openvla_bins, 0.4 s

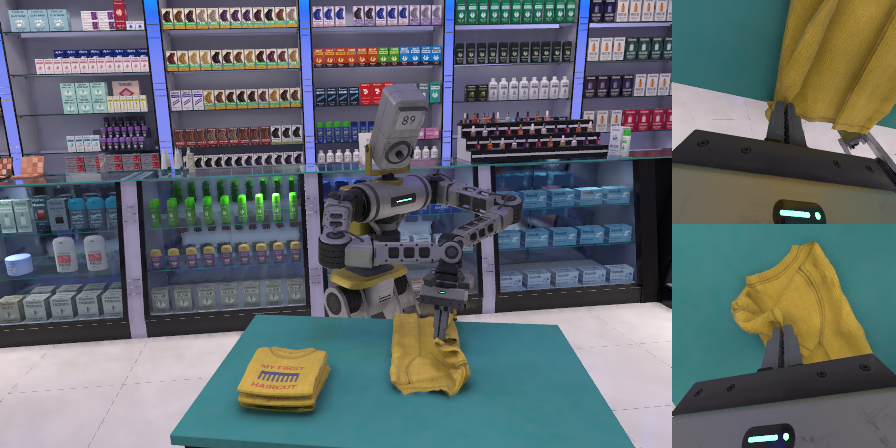R 260 279 1278, -13 99 -9, -90 -8 43, 4. L 345 259 1553, 3 97 24, -99 -1 14, 3. Base. Camera 679, -3 -97 -24

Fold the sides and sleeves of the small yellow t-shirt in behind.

108 142 134 135 158 132 12 123 132 130 128 128 128 13 128 128 128
